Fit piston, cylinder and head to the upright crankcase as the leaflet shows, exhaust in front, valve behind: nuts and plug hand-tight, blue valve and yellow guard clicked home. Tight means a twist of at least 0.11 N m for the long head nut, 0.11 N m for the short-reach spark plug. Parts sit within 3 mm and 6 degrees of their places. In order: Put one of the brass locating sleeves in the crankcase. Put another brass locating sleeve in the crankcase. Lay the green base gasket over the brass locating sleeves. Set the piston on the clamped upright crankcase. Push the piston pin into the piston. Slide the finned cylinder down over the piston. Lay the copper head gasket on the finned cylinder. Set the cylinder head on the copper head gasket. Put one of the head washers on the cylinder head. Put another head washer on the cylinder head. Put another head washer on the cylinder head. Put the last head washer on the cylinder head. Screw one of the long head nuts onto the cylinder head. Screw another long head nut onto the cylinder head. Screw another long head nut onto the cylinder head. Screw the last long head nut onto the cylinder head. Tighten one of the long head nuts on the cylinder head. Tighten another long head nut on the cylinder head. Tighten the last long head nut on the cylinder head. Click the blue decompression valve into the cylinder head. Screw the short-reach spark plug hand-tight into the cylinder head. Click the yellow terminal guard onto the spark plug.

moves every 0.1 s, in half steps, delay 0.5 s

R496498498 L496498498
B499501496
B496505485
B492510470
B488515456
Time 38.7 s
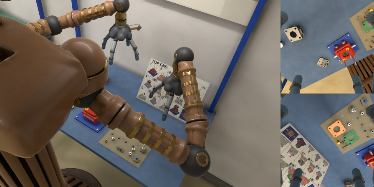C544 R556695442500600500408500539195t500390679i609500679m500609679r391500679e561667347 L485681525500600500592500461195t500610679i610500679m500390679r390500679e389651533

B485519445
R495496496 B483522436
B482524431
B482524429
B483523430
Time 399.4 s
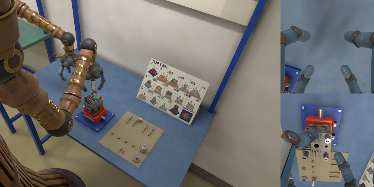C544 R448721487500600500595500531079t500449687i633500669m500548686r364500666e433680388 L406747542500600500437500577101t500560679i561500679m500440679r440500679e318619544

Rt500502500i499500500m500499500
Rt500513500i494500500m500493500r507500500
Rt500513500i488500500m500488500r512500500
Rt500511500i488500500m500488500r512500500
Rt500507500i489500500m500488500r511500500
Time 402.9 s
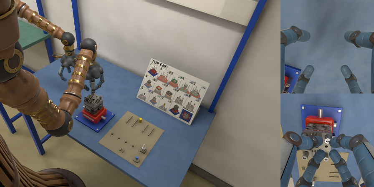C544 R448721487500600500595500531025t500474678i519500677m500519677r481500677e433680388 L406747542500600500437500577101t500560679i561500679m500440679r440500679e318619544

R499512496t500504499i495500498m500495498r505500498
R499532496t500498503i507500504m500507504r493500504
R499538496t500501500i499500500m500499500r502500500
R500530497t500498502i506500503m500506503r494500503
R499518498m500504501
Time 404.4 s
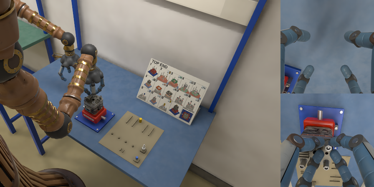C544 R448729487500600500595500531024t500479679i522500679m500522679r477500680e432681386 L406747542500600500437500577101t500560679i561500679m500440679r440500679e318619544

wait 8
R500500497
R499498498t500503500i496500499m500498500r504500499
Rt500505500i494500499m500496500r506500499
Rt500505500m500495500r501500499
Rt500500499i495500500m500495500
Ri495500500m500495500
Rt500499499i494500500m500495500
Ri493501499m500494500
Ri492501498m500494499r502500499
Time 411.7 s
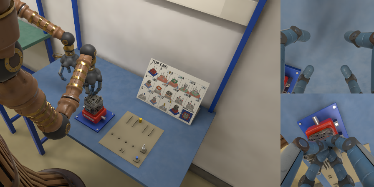C544 R447729486500600501598500480003t500489677i516493681m496512679r492500673e431681385 L406747542500600500437500577101t500560679i561500679m500440679r440500679e318619544

Rt500495500i506504499m501507499r492500501
Rt500494501i505504498m503507499r491500503
Ri502506499m503506500r492500505
Rt500497501i500505498m503503500
Ri498504499r496500503
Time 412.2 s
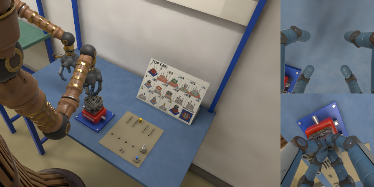C544 R447729486500600501598500479009t500486678i518492681m496515680r490500674e431681385 L406747542500600500437500577101t500560679i561500679m500440679r440500679e319619544

hold
hold
hold
hold
hold
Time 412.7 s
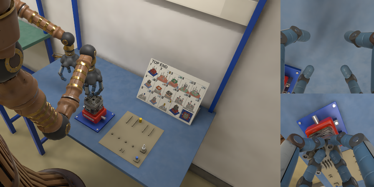C544 R447729486501600500598500479023t500479678i524499679m499522679r481500677e431681385 L406746542500600500437500577101t500560679i561500679m500440679r440500679e318619544

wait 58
R499498496
R500494497500496500500
R500494503500470500500
R501496509500444500500t500502500i496500499m500498500r501500500
R502498506500434500500t500501499i497500498m500498499r502500499
R501496502501436502500t500504498i493500497m500493497r507500497
R499496498501460502500t500500501i499500500m501500500r499500500
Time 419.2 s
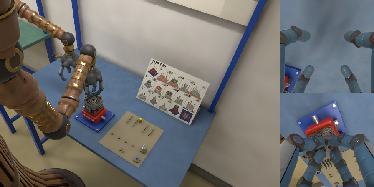C544 R447729486500600500598500479023t500479678i524500679m500522679r481500678e431681385 L406747542500600500437500577101t500560679i561500679m500440679r440500679e318619544

R500498497t500501500i497500499m500497499r503500499
R500502497t500504498i495500497m500495497r505500497
R500504497502500499500t500501500i500500501m500501501r499500501
R499504498i501500501m500501501r499500501
R499502496500500500500t500501500i497500499m500497499r502500499
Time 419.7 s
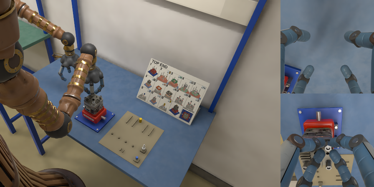C544 R448728487500600500597500526019t500481677i520500677m500519678r481500678e432681386 L406747542500600500437500577101t500560679i561500679m500440679r440500679e318619544

Rt500504498i493500496m500494497r506500497
R500504497t500503499i495500498m500496498r504500498
Rt500503499i495500498m500496498r504500498
Rt500499501i501500501m500501501r499500501
Ri501500501m500501501
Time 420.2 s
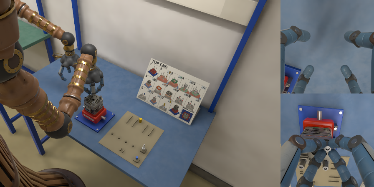C544 R448729488500600501595500531015t500483677i518500678m500518677r483500677e433681386 L406746542500600500437500577101t500560679i561500679m500440679r440500679e318619544

Rm500500501r499500501
hold
Rt500501499i497501499r502500499
Rt500502501i498501501m501499501r501500502
Ri498501502m501498502
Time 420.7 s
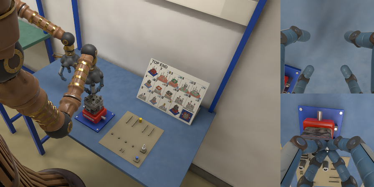C544 R448729488500600500595500531008t500486677i514500676m500514676r487500675e433681386 L406747542500600500437500577101t500560679i561500679m500440679r440500679e318619544

Rt500502502i503500502r501500502
Rt500504500m501495500r505500500
Rt500505500m500493499r506500500
Rt500505500m500492499
Rt500501499i497500499m500496498r503500498
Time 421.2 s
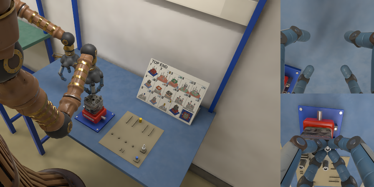C544 R448729488500600500595500531012t500485678i516500678m499516678r484500678e433681386 L406747542500600500437500577101t500560679i561500679m500440679r440500679e318619544

Rt500505497i490500496m501491495r509500495
Rt500509495i486500494m501486492r513500493
Rt500510495i486500493m501485492r513500493
Ri490501495
Rr512498493
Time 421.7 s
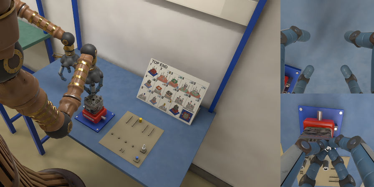C544 R448729487500600500595500531005t500488680i519500679m499513681r487500680e433681386 L406747542500600500437500577101t500560679i561500679m500440679r440500679e318619544

Ri490501494
hold
hold
hold
hold
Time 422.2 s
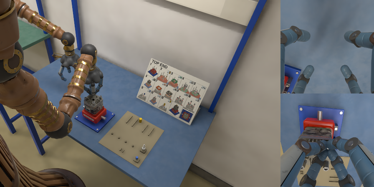C544 R448729487500600500595500531003t500489679i513499678m499512680r490502678e433681386 L406747542500600500437500577101t500560679i561500679m500440679r440500679e318619544

Rt500511494i488502493m502484490r514498492
R500500497500502500500t500515491i482502489m502478486r520499487
R499500498500516500500i481502489m502477485r521498487
R499500498500530500500t500516490i481502488m502477485
R500498497500536500500
R500498497500536500500i481504488r521496486
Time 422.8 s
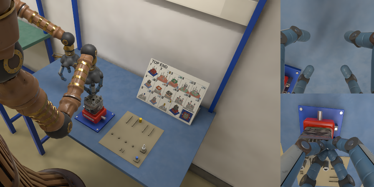C544 R448729487500600500595500531002t500489679i512498677m498511679r490502678e433681386 L406747542500600500437500577101t500560679i561500679m500440679r440500679e318619544

R499500498502532499500i480505488
R499500498502530499500
R500500500501526502500i480508487m498475484r521493486
R500500500501522502500
R500500500500520500500i479511487m496474484r520491487
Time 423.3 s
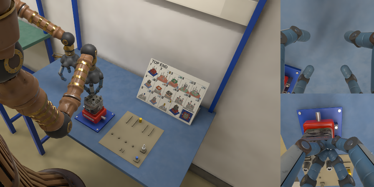C544 R448729487500600500599500517002t500489679i512496677m499512679r491503678e432681386 L406747542500600500437500577101t500560679i561500679m500440679r440500679e318619544

R500500500500516500500i479512487m495474484r521490487
Ri478513486m494474483r521489486
hold
Ri478515486m494473482r522487485
hold
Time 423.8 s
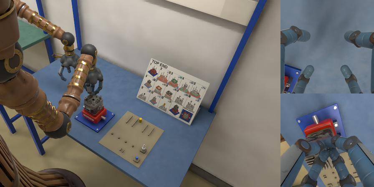C544 R448729487500600500599500487005t500488679i514493678m502513680r491506678e431681386 L406746542500600500437500577101t500560679i561500679m500440679r440500679e318619544

Rt501518489i478516486m493472482r522486485
hold
R500498497500500500500t501518490i478517486m492472482r523485485
hold
hold
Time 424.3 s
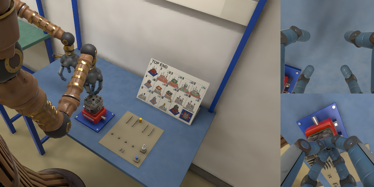C544 R448729487500600500598500480007t500488680i514494678m501515681r489506679e431681386 L406747542500600500437500577101t500560679i561500679m500440679r440500679e319619544

Rt501518489m492472482r523484484
R499498496500500500500
hold
Rt501518489m491472482
Ri479502487m503474483r520509487
Rm507473483r519512488
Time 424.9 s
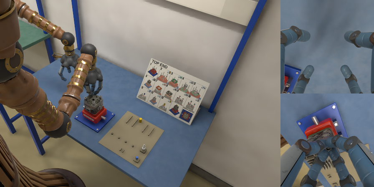C544 R448729487500600499598500481007t500487680i514495678m500515681r489505679e431681387 L406747542500600500437500577101t500560679i561500679m500440679r440500679e318619544

Ri481501488m512481488
R505498494t500512492
Rm511485490
Rt500508495i486503492m508488493r518504490
Rt500503498i495501498m503496498r507503497
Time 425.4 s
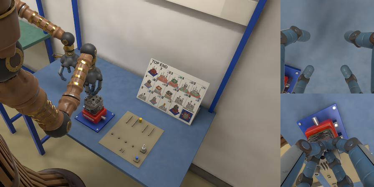C544 R447729488500600499598500481000t500492678i511499677m488507676r489489678e431681387 L405747542500600500437500577101t500560679i561500679m500440679r440500679e318619544

Rt500499500i501501500m500501500r500500499
Rt500497500i502501500m501504501r499502499
Rt500496501i504502500m501505501r499502499
Rt500496500i504501500m501506501r499503499
Rt500492501i507502501m503510503r496504500
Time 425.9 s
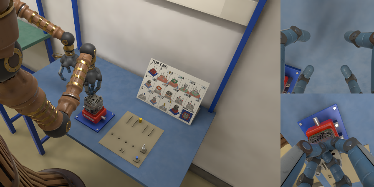C544 R446729488500600500598500481000t500494676i510496676m489503674r488491679e431681387 L405747542500600500437500577101t500560679i561500679m500440679r440500679e319619544

Rt500491502i508503502m504510504r496504500
Ri506504502m508508503r498506500
Ri502503501m508505502r499504500
Ri498501500m506503501r499504500
Ri498500500m503502501r499504501
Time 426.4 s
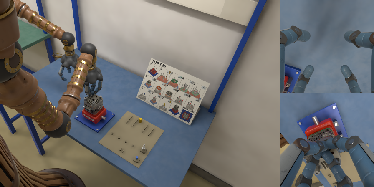C544 R447728487500600500598500481000t500489677i515496677m489508674r484491679e431681387 L406747542500600500437500577101t500560679i561500679m500440679r440500679e319619544

Ri498500500
hold
hold
hold
hold
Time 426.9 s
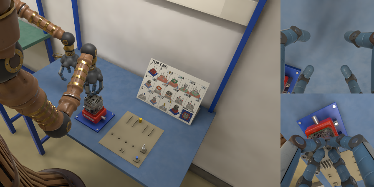C544 R448729487500600499598500481017t500481679i520500679m499518678r482498678e431681387 L406747542500600500437500577101t500560679i561500679m500440679r440500679e319619544

hold
hold
hold
hold
hold
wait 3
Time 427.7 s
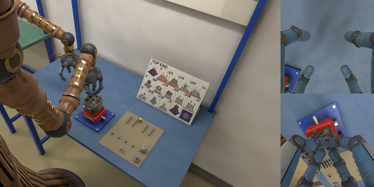C544 R447729487500600499598500481017t500481679i520500679m499518679r481500679e431681387 L406747542500600500437500577101t500560679i561500679m500440679r440500679e318619544

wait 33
R500490497503502500500
R502478496
R505472489502492499500
R505474479502478499500
R507486463502462499500
